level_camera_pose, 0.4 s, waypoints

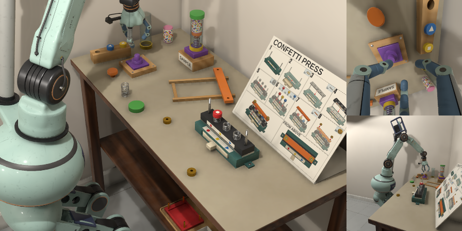R -149 996 1857, 3 97 22, 20 -23 95, 56, tips 0 -36 146, 31 18 146, -31 18 147. Camera 1895, 0 59 81, 100 0 0
R463749714503597522520477595056t500500500i500500500m500500500

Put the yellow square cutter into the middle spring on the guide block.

R449755735500600499510501600056i501500500
